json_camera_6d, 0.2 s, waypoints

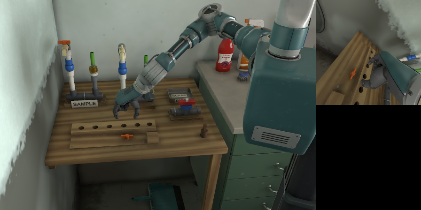R -123 43 1179, -4 75 66, -100 1 -6, 36, tips 15 12 125, 15 82 126, 6 43 74, -10 40 66, -22 39 60. Base. Camera 793, 3 -84 -54
{"arm": {"position": [-0.123, 0.043, 1.179], "rotation": [0.054, 0.662, -0.748, -0.998, 0.010, -0.064], "gripper": 0.036, "thumb": [0.015, 0.012, 0.125], "index": [0.015, 0.082, 0.126], "middle": [0.006, 0.043, 0.074], "ring": [-0.010, 0.040, 0.066], "little": [-0.022, 0.039, 0.060]}, "base": [0.000, 0.000, 0.000]}

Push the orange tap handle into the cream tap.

{"arm": {"position": [-0.124, 0.080, 1.199], "rotation": [0.048, 0.673, -0.738, -0.998, 0.003, -0.063], "gripper": 0.038, "thumb": [0.015, 0.010, 0.125], "index": [0.015, 0.084, 0.126], "middle": [0.006, 0.043, 0.074], "ring": [-0.011, 0.040, 0.066], "little": [-0.021, 0.039, 0.060]}, "base": [0.000, 0.000, 0.000]}
